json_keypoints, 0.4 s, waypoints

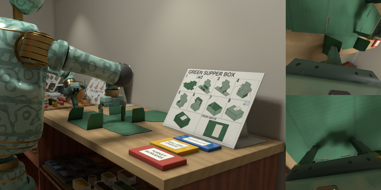R 503 -21 15, 0 0 -100, 100 -4 0, 109. L 392 138 63, -2 -55 -84, -4 -84 55, 0. Base. Camera -248 -1223 327, 61 78 -13, 79 -62 0
{"right": {"points": [503.4, -21.0, 134.8, 438.7, -18.5, 14.8, 568.1, -23.3, 14.9]}, "left": {"points": [394.3, 203.7, 163.3, 391.3, 129.9, 68.2, 392.2, 146.6, 57.3]}, "base": [0.0, 0.0, 0.000]}

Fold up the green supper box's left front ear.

{"right": {"points": [503.7, -21.4, 126.9, 438.4, -18.4, 7.2, 568.1, -23.4, 6.6]}, "left": {"points": [393.7, 151.7, 134.9, 391.8, 90.7, 31.1, 392.6, 109.0, 22.3]}, "base": [0.1, -0.1, 0.001]}
